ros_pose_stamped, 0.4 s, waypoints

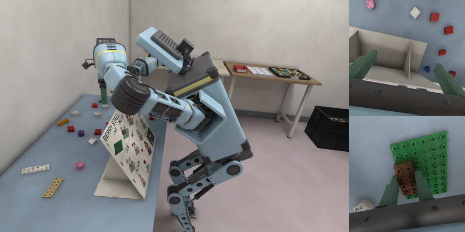R 461 -297 30, 1 0 -100, 100 3 1, 30. L 464 181 276, 0 0 -100, 0 -100 0, 110. Base. Camera 181 1065 681, -1 -88 -47, -99 -4 9
right_pose: {position: {x: 0.4606, y: -0.2968, z: 0.0298}, orientation: {x: 0.696, y: 0.718, z: 0.002, w: 0.004}}
right_gripper: {position: 0.0303}
left_pose: {position: {x: 0.4636, y: 0.1814, z: 0.2758}, orientation: {x: 1.000, y: 0.000, z: 0.000, w: 0.001}}
left_gripper: {position: 0.1100}
base: {forward: 0.0000, left: 0.0000, turn_left: 0.000}

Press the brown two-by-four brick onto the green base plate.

right_pose: {position: {x: 0.4607, y: -0.2968, z: 0.0142}, orientation: {x: 0.695, y: 0.719, z: 0.001, w: 0.001}}
right_gripper: {position: 0.0000}
left_pose: {position: {x: 0.4647, y: 0.1810, z: 0.2752}, orientation: {x: 1.000, y: 0.000, z: -0.001, w: 0.001}}
